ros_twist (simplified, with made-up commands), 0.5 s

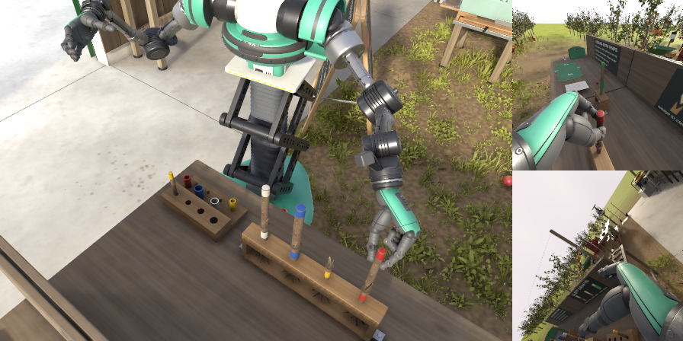R 490 -270 424, 35 94 4, 93 -34 -10, 96, tips 15 -12 123, 21 106 124, 4 106 125, -13 107 122, -28 104 102. L 670 582 270, 60 -12 -79, -28 -96 -7, 3, tips 15 -35 124, 16 -60 125, 7 -45 63, -10 -43 56, -22 -42 51. Base. Camera 1144 567 953, -61 -32 -73, -47 88 0

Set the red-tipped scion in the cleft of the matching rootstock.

right_twist: {linear: {x: 0.000, y: 0.000, z: 0.000}, angular: {x: 0.00, y: 0.00, z: 0.00}}
right_gripper: {position: 0.096}
right_thumb: {thumb_x: 0.000, thumb_y: 0.000, thumb_z: 0.000}
right_index: {index_x: 0.000, index_y: 0.000, index_z: 0.000}
right_middle: {middle_x: 0.000, middle_y: 0.000, middle_z: 0.000}
right_ring: {ring_x: 0.000, ring_y: 0.000, ring_z: 0.000}
right_little: {little_x: 0.000, little_y: 0.000, little_z: 0.000}
left_twist: {linear: {x: 0.000, y: 0.000, z: -0.016}, angular: {x: 0.00, y: 0.00, z: 0.00}}
left_gripper: {position: 0.000}
left_thumb: {thumb_x: -0.002, thumb_y: 0.016, thumb_z: 0.005}
left_index: {index_x: -0.002, index_y: -0.015, index_z: 0.005}
left_middle: {middle_x: 0.000, middle_y: 0.000, middle_z: 0.000}
left_ring: {ring_x: 0.000, ring_y: 0.000, ring_z: 0.000}
left_little: {little_x: 0.000, little_y: 0.000, little_z: 0.000}
cmd_vel: {linear: {x: 0.000, y: 0.000}, angular: {z: 0.000}}
